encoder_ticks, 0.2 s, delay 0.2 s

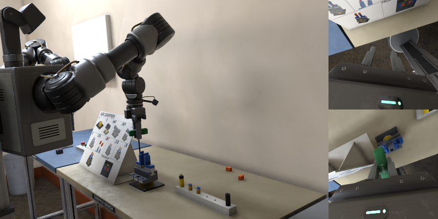R joints 121 18 -124 118 -56 16 -148, 461 -151 206, 0 0 -100, -44 -90 0, 21. L joints 120 27 -110 139 -66 13 155, 370 183 227, 0 0 -100, -71 -70 0, 44. Torso joints 765. Base. Camera -523 -1140 500, 76 64 -14, 64 -77 -7
3428,2249,634,3389,1414,2229,366,21,3410,2356,797,3632,1292,2197,3812,44,765,0,0,2048

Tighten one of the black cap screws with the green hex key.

3412,2254,656,3382,1390,2225,629,0,3410,2356,797,3632,1292,2197,3811,44,765,0,0,2048
